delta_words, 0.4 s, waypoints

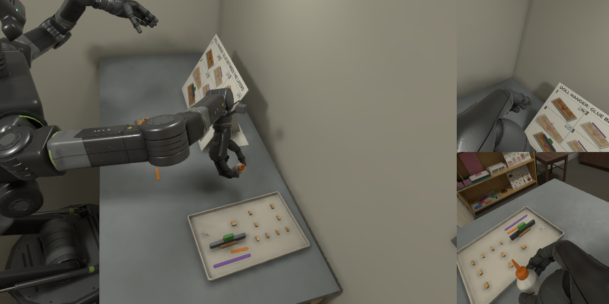R 96 702 621, 63 75 -18, -56 28 -78, 30, tips 16 22 125, 24 67 126, 6 68 126, -10 43 56, -22 42 51. L -257 488 1115, 74 61 -29, -31 -7 -95, 96, tips 15 12 123, 21 -106 124, 4 -106 125, -13 -107 122, -28 -104 102. Base. Camera 818, 7 71 70, 100 -9 0

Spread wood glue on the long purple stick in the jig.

R right 73 down 26 near 63 tipnear 22 ccw 1 tipright 8 close 15t501512498i499495499m500494498r500500500l500500500 L right 0 tipaway 0 B500500500
